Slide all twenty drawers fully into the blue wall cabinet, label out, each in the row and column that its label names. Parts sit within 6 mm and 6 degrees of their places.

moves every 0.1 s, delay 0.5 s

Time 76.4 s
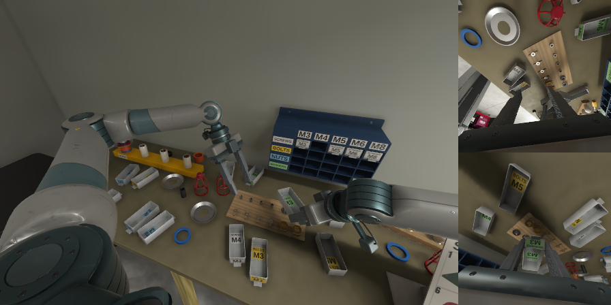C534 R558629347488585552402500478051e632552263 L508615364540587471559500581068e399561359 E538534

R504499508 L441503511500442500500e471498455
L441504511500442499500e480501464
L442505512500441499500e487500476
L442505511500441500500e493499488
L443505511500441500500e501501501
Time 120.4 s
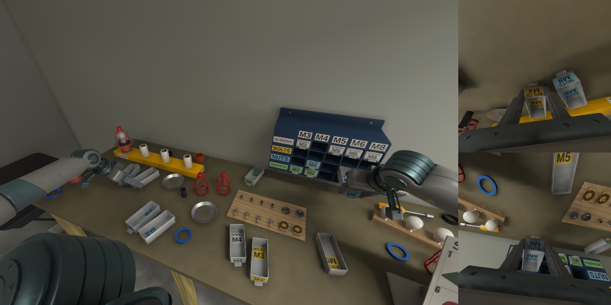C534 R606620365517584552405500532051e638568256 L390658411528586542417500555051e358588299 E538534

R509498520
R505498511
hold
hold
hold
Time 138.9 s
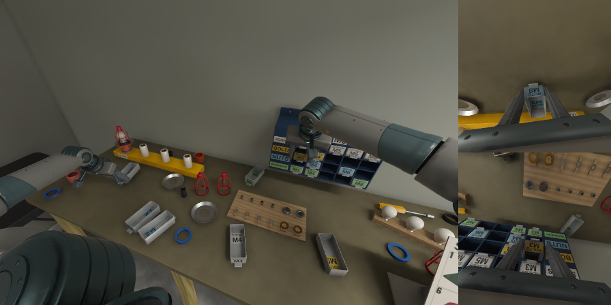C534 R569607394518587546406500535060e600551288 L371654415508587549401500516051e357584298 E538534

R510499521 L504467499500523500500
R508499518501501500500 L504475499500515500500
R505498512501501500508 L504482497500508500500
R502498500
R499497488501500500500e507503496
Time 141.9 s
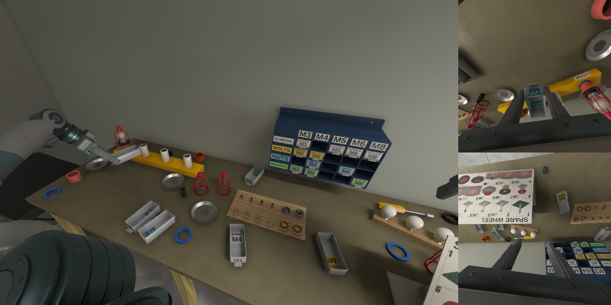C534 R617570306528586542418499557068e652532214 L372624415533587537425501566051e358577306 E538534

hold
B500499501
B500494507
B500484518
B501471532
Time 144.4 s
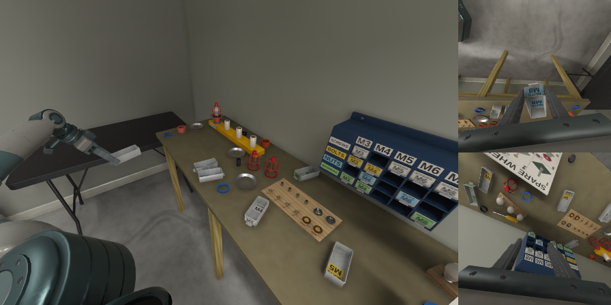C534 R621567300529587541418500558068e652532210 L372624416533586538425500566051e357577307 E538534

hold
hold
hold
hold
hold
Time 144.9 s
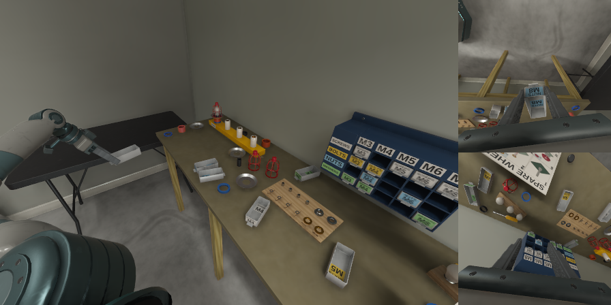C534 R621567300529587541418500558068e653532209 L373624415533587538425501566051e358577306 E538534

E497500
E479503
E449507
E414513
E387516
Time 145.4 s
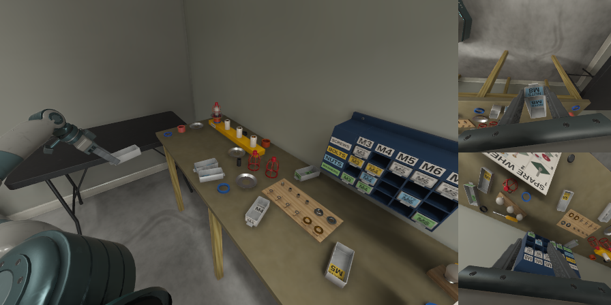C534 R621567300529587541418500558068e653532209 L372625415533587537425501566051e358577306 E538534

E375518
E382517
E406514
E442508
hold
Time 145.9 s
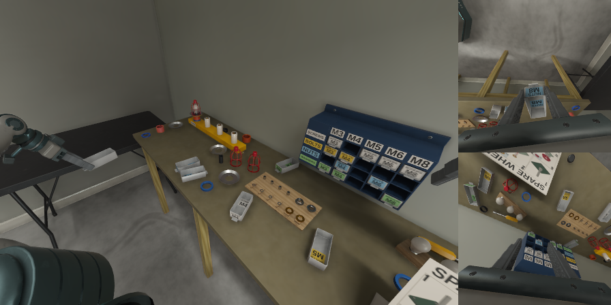C535 R608566319522587545410500544068e654531234 L344624392527587542415501553051e347577282 E529535

hold
hold
hold
hold
hold
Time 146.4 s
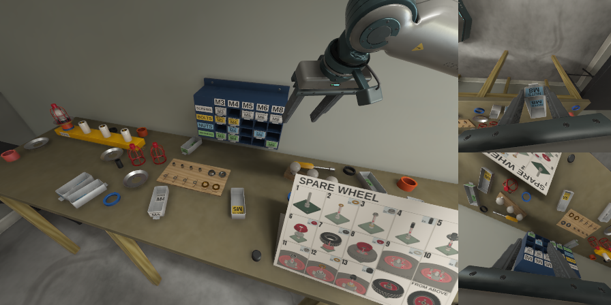C540 R544564362495587550400500490068e629529314 L281622286501587550400501500051e342575194 E497540

R505502499 L507496501
R511506500 L514492504
R523513501 L528484509
R534519502499500500500 L541477513
R545527503498501500500 L555470519501501500500e505501489
R553531504497501500500 L564466523e504500491
R557535505496501499500 L569465525501502499500e502501496
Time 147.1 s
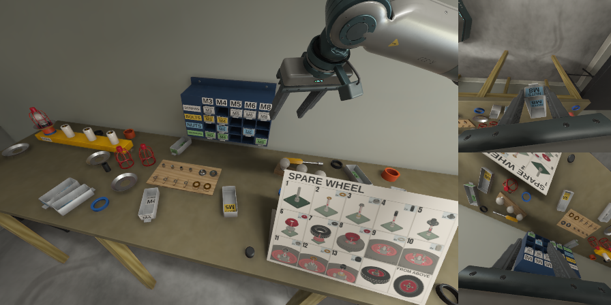C540 R540564364493587550401500486068e626529319 L280622278499587550400501496051e343575188 E495540

R559536505495501499500 L572466526501503499500
R559537505494502499500 L573467526
R559537505494502499500 L574468526501503499500e495493508
R559537505494502499500 L575470527501504499500e492493515
R559537505494502499500 L576472527501504499500e490493521
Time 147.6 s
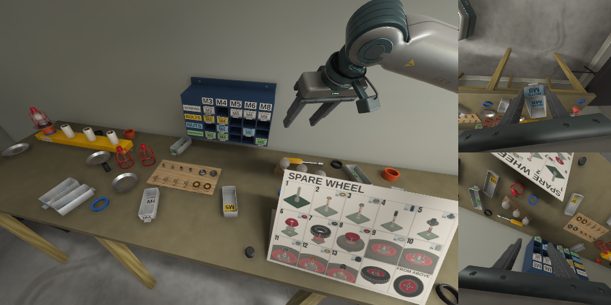C540 R553573365494587548401500487068e636537311 L296613284498586550400500496051e345575183 E495540

R559537505493502499500 L576474528501504499500e488490525
R558537505493502499500 L576475528501504499500e486486531
R558538505493502499500 L576478528502504499500e486483535
R558539504493502499500 L577479529502504499500e485480543
R558538504494502499500 L578481529502504499500e484479547
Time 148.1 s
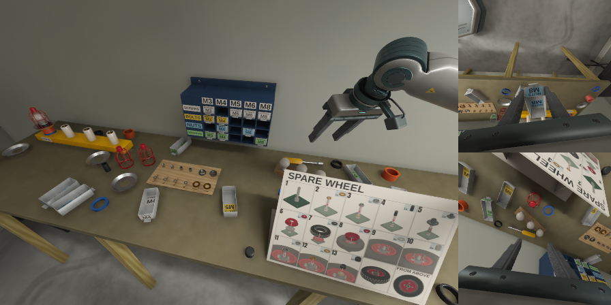C540 R577588368495591541401500489068e650548297 L325600295500586551400500500051e344573184 E495540

R557539504494502500500 L578483529501505499500
R556540504494502499500e505510489 L578486529501505499500
R555540505493502499500e504506493 L578487529501505499500
R554542505493502499500 L578490529502504499500
R552543505494502499500 L578492529502504499500
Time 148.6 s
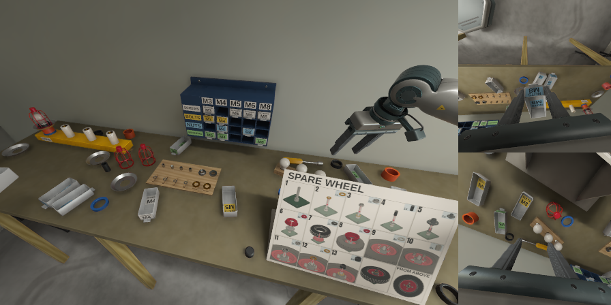C540 R601604371497595531400500491068e657554285 L356591307502585552400500504051e339568196 E495540

R548543504494502499500 L578494529502504499500e507463586
R542541503495502499500 L578495529501505499500
R533537502 L577497529502505499500
R524532501498501499500 L577499529502505499500
R514524500 L577502529502504499500
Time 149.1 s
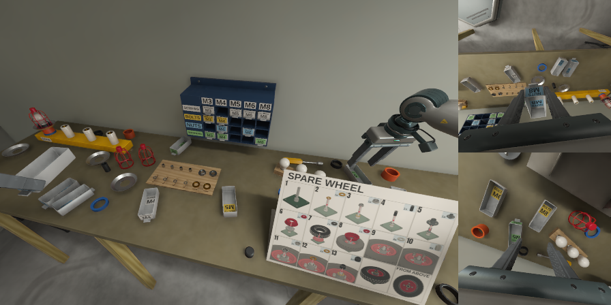C540 R624622373498598521400500494068e659558280 L388585320505585553400500510051e333556222 E495540

R507516499 L577503529501504499500
R502508499 L577505530501504499500e553478587
L577507530502504499500e558482581
L576510530502504499500e563488575
L575512530502504499500e565496569
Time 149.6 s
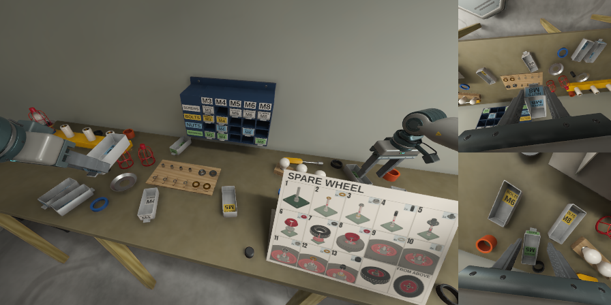C540 R640638374499599514400500496068e658562282 L420583332509584554401500516051e339540259 E495540

L574514530501504499500e566500562
L573516531502504499500
L573518531502504499500
L572521531
L570524532502503499500e568518540
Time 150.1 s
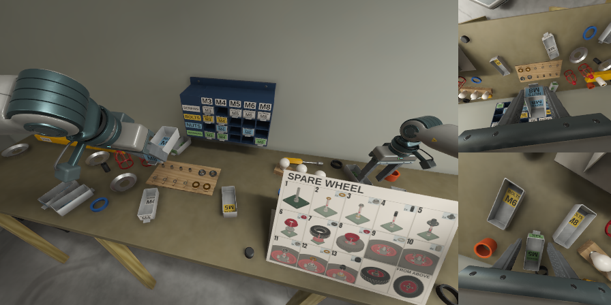C540 R642643374500599514400500497068e657563282 L452586345512583555402500521051e361531295 E495540

L569526532502503499500e567519534
L567529533e565521529
L565531533501502499500
L560533534
L554533533
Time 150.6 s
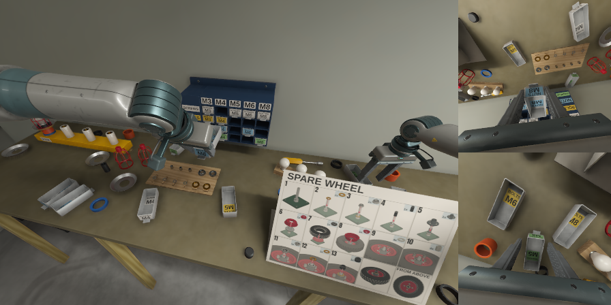C540 R642643374500599514400500497068e657563281 L486594360515582555403500526051e395534322 E495540

R499499499 L544531530501501500500
L534525527e537520507
L521517521
L511509516
L503504510
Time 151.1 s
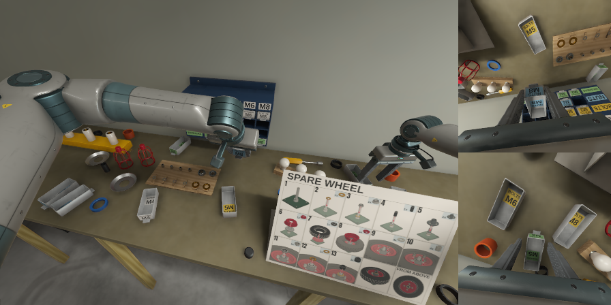C540 R642643374500599514400500497068e657563281 L512606372517582555404500529051e416541331 E495540

hold
hold
hold
hold
hold
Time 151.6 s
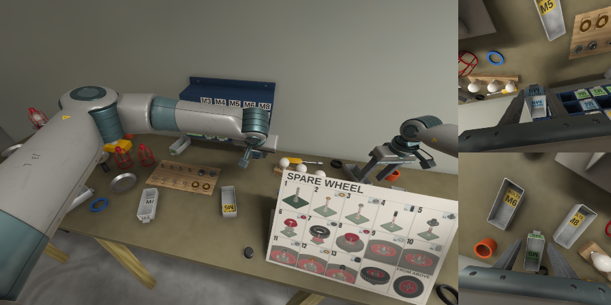C540 R642643374500599514400500497068e657563281 L526616383517581556404500529051e431549334 E495540

hold
R498498499 L497498498
R497498499
L497498498
L498499499
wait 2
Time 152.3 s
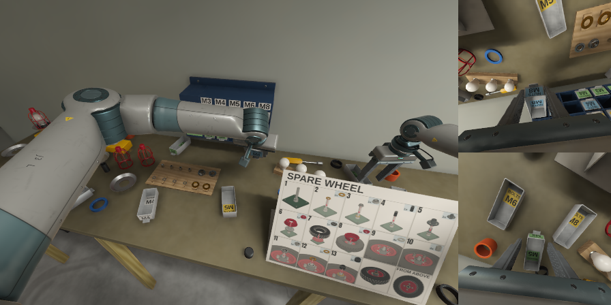C540 R642643374500599514400500497068e657563281 L527617384517581556404500529051e432550334 E495540

R498506498 L499499500
R498514498 L499500502
R498524497 L498500504
R498528498 L498501505
R499526498 L497502506
R499519499 L497502506501499500500
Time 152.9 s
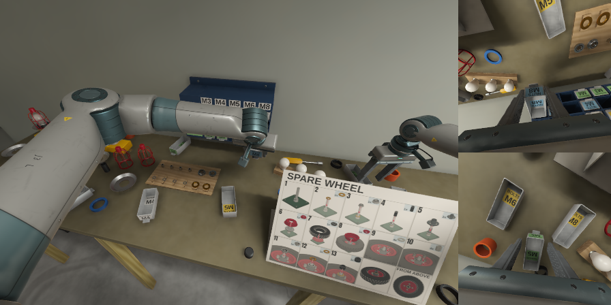C540 R641643374500599514400500497068e657563281 L526617384517581556404500529051e431550334 E495540

R499511499 L499500506500498500500
R498504499500500501472 L502497507498497500500
L505493511494495501500
R499499499 L509491517492493502500
L511491526493493502500
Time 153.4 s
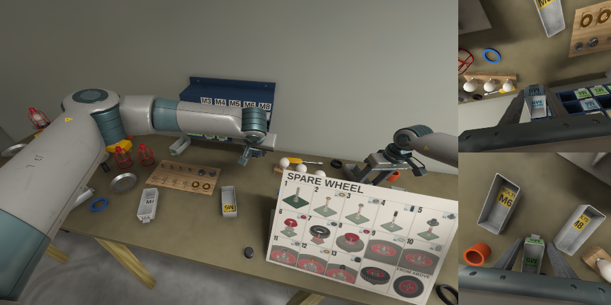C540 R641653374500599514400500497068e656566282 L526618386517581556404500529051e431550334 E495540

L512493535495494501500
L511495540e535502499
L509497540
L506498532
L504498522
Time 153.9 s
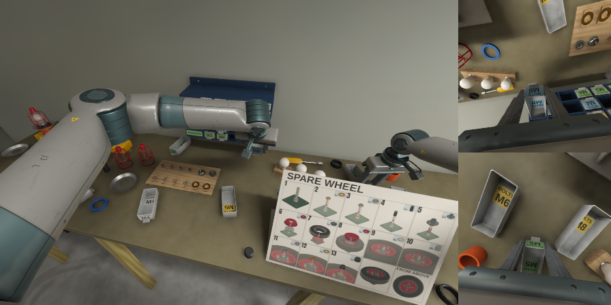C540 R641655374499599514400499497051e656567283 L528616390514584552403500526051e436550335 E495540

hold
L500499504
hold
hold
hold
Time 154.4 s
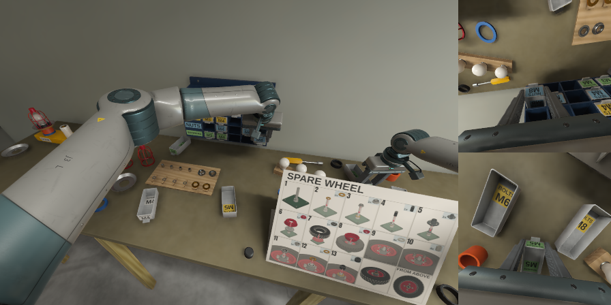C540 R641655374499599514400499497051e656567283 L532615406511587548402501521051e449550334 E495540

L499499499500500500510
L499499499500500500509
hold
hold
L499498497
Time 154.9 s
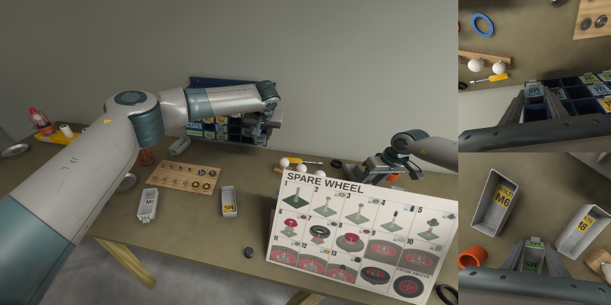C540 R641655374499599514400499497051e656567283 L533615409511587549402500521051e451551334 E495540

L498498491
L496498485500500501500
L494499480
R499498499 L492500480
R499493499 L488500486
R498485498 L484500495
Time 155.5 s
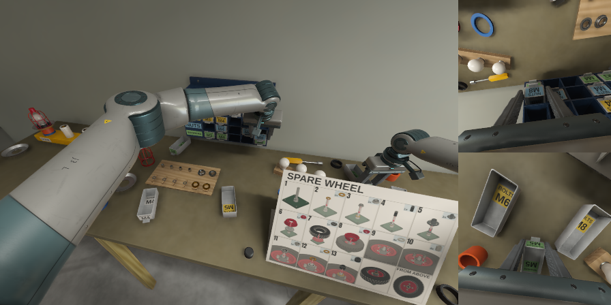C540 R641655374499599514400499497051e656567283 L533615409511587549402500521060e451551334 E495540

R493470496 L486499506
R487457493 L493499514
R476445489e504483493 L499499519e514501499
R466441485 L503499520e519504499
R454441482500500500500 L503498517e518503499
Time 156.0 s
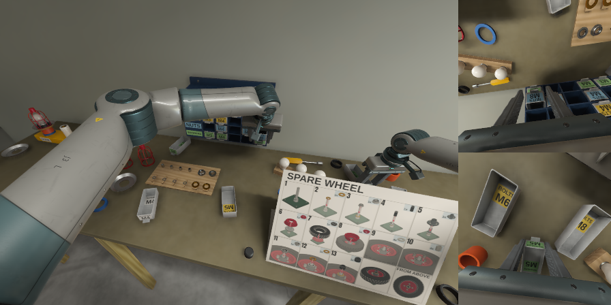C540 R641655374499599513400499497051e656567283 L531615402510587549402499521060e446550335 E495540

R444446481500501500500 L502498512501501500508e512505499
R437452482501501500500 L498499503e505501500
R432458484501502500500 L495499492e494500500
R429464486 L487500479
R426469487501502501500 L478501468
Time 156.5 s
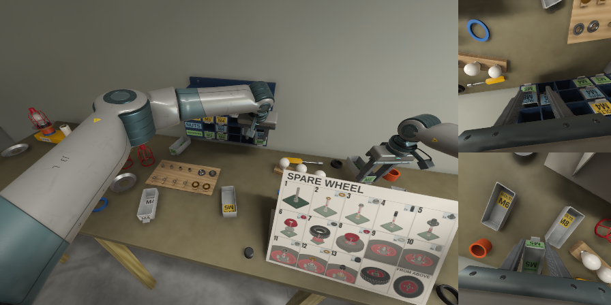C540 R633636370499599514400500497051e658560279 L528615409510587548402499521060e448551334 E495540

R423475488501502501500 L465502460
R422479490501502501500 L456504456
R421483493501502500500e470491548 L448505455500499500500e441496495
R421487495501503500500 L445506456499498500500e441496492
R420491497502503500500 L443506458499496500500e444498490
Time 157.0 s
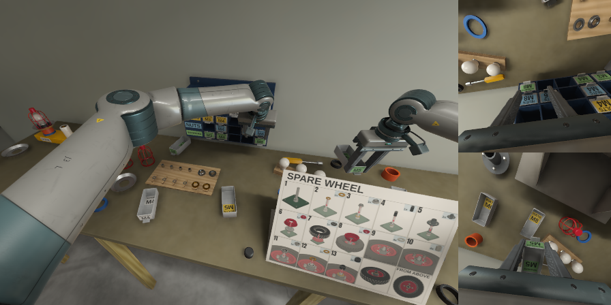C540 R610619364500599516400500499051e656557283 L528615409510587549402499522068e446550335 E495540

R420495499 L442507459499495500500e446502488
R420499502502502500500 L441508460499494500500e445501485
R420502504502502500500 L440509461499493500500
R421506507502503500500 L439509462499492500500
R422509510502503500500 L439509462499492500500
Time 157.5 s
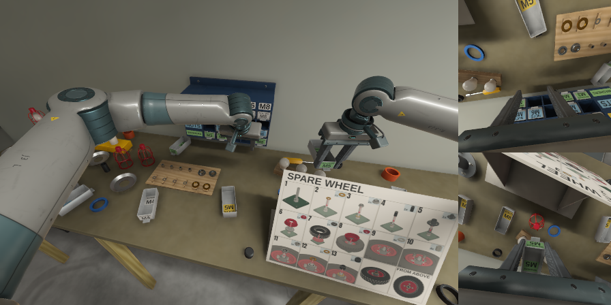C540 R578611361501598518400500502051e646553300 L511617392510586550402499521068e423549333 E495540

R424513514502503501500 L439510462499491500500e451505477
R425516518503503501500 L439510463499491500500
R428520523 L439511464500491501500
R432524528503503500500 L439511464500491501500
R441527534 L439513464500490501500e452508467
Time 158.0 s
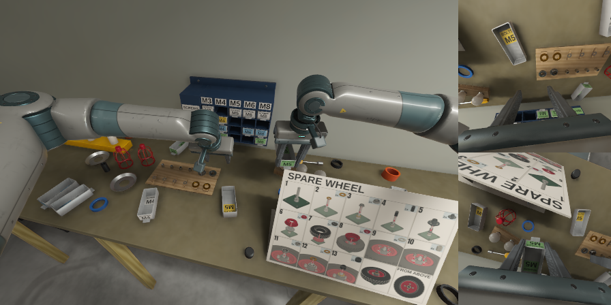C540 R546610362502598520400501506051e625551323 L487621376506586550401500512068e400549327 E495540

R451527538503502500500 L440513465499490500500
R466524539 L440515465499491500500
R480519537 L442516466499491500500
R492511529 L445518468500493501500
R500506521 L451520471500494501500e463514457
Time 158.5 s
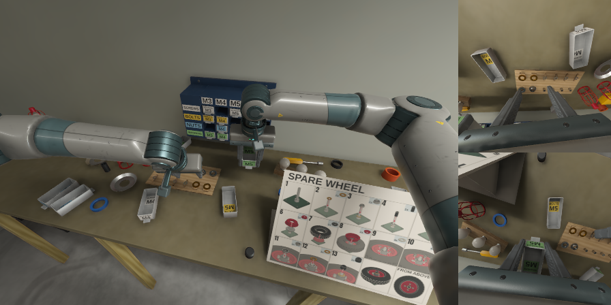C540 R515618371503598522401501510051e597555338 L462625361500586551400500500068e380552316 E495540

R503502512 L460522476e470513462
L471522482e477510470
L483520489
L492514495
L498508498
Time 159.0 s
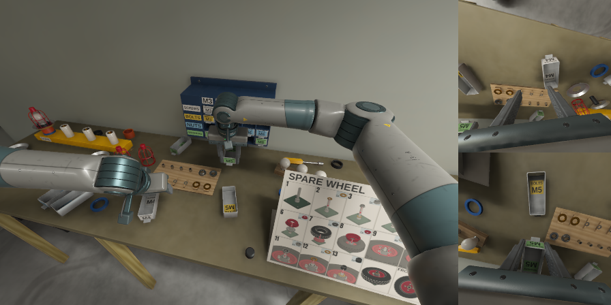C540 R501628386504597523401501512051e579561343 L436633346493587550401500486068e357559295 E495540

L500503499
hold
hold
hold
L501499499
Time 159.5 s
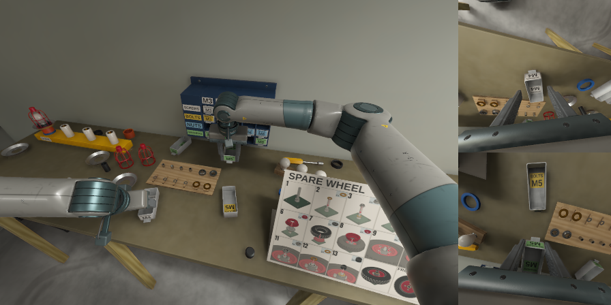C540 R501628389503597524401500512051e579561343 L426641340492587549401500484068e352562287 E495540

L502499499
R502499499 L503499499
hold
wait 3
R502499499500501500500 L502507499
R503499500 L502516500500501499500
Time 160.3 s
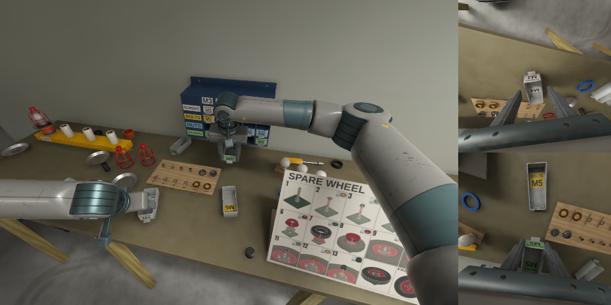C540 R501628389503597524401500512051e579561343 L425642340492587549401500484068e352562287 E495540

L502526499
R503500501 L501529499
R504500502 L501526499
R505501503 L501519499
R506502504 L501511499
R505502505500501501500 L501505499500500500472
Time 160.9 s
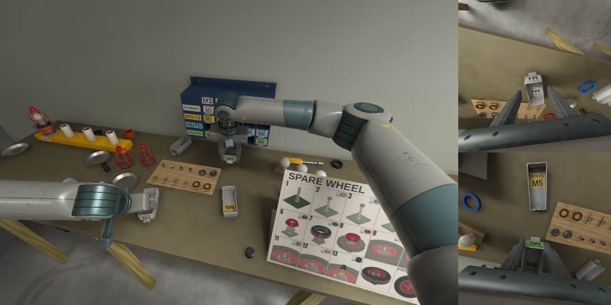C540 R502628389504597524401501512051e579561343 L426644340492587549401500484068e352564287 E495540

R504500506499501501500
R502497508498503501500
R500494513495505501500
R498491519492508501500
R499491523492508501500
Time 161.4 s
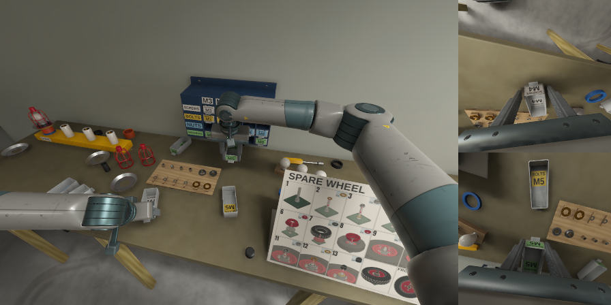C540 R503629390504597524401501513051e580562343 L426654340493587549401500485068e353570287 E495540

R501493524495505501500
R504496523
R505497520
R505498517
R504499514
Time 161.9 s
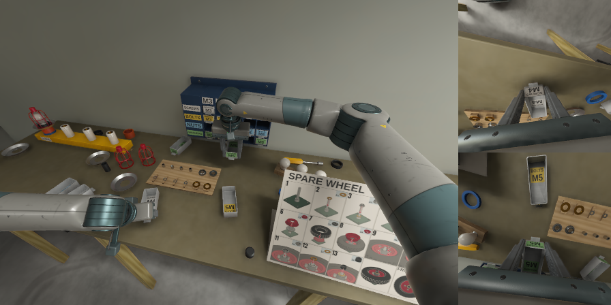C540 R503628396503599517402500518051e575561344 L426654340493587549401500485051e352571287 E495540

R503499509
R502499504
hold
hold
R501499499500500500510
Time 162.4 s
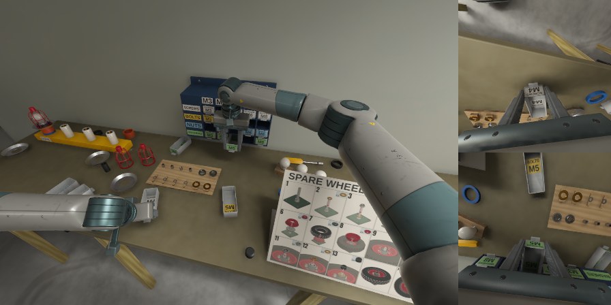C540 R504626404503599513402500521051e571560344 L426654340493587549401500485051e352570287 E495540

R501499499500501500509
hold
hold
R501499498
R499498492
